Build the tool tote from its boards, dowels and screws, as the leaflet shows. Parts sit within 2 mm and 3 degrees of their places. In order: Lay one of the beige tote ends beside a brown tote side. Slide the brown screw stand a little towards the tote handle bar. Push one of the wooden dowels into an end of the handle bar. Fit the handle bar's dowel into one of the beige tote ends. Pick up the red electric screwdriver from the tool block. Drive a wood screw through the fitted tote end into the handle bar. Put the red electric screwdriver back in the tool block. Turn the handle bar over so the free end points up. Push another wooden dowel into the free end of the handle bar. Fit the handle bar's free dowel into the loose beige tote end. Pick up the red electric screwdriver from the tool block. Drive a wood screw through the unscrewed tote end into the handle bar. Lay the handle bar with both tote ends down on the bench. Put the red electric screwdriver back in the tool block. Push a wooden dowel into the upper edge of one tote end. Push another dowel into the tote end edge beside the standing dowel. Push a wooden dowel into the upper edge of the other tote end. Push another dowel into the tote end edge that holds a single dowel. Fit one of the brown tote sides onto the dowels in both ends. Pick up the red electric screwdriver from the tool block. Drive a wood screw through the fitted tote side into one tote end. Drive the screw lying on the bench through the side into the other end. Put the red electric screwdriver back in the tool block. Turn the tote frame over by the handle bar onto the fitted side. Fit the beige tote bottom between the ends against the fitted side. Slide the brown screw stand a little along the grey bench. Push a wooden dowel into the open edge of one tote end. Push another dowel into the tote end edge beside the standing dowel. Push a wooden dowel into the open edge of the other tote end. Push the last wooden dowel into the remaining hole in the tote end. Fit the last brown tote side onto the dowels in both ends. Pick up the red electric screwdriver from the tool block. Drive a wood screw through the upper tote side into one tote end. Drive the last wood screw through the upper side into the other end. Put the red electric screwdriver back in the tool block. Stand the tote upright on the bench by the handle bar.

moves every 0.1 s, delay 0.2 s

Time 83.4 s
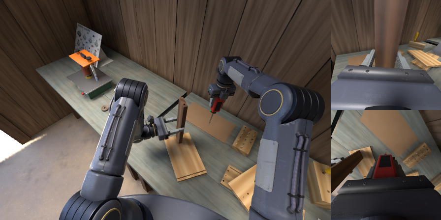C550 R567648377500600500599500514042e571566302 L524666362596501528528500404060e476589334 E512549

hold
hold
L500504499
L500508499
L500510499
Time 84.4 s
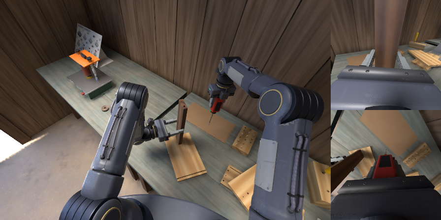C550 R567648378500600500599500514042e572567303 L524669363596498528528500404060e476593336 E512549

R516497476500503500500 L500487499
R527495463500505500500 L500473498
R533494453500506500500 L502462497502500500500
R537495446500506500500 L504459497508500501500e503467484
R538497445500505500500 L507457496514501503500e506466480
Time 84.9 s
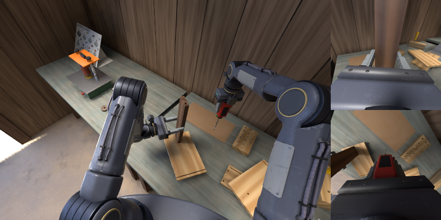C550 R577647364500600500600500508042e578557291 L524660362596502529529502404060e475582332 E512549

R539497445500505500500 L511455495521501504500e507465477
R538496447499505500500 L514456494525501505500e507468476
R535496450499505500500 L515461493528502506500e509473477
R530497457500504500500 L516469492527502506500
R526497463500504499500 L517476493527502505500
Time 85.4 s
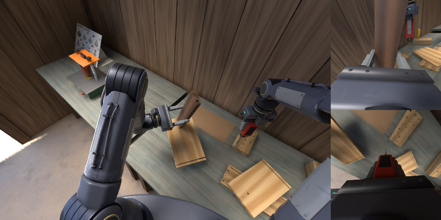C550 R597646336499600500600501498042e587546270 L530639360596501527524542413060e479564319 E512549

R523497466499504499500 L518482492527502505500
R527497461499504500500 L518489491528502506500
R533497453500504500500 L520493491528501506500e520499489
R536496448500505500500 L521498490528501506500e523503491
R537496446500506500500 L521502490529502506500e524507493
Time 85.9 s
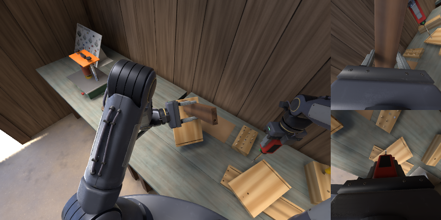C550 R612646315500600500600500491042e590541255 L540631356597499525514582445060e487559312 E512549

R534497451500506500500 L520507491528502506500
R530497457499505499500 L520510491528502506500
R522497467499504499500 L520512490528502506500
R514497477500503500500 L519513490529501506500
R507497489500502500500 L518515491529501505500e528519494
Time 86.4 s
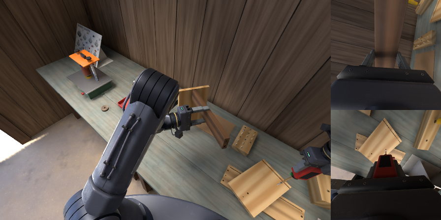C550 R629645291500600500598500481042e590539242 L552636352598499521502600495060e499565309 E512549

L518516491529502505500e529521493
L519518491529502506500
R498498499 L519519491529501506500
L520521490530502505500
L520521491530502505500
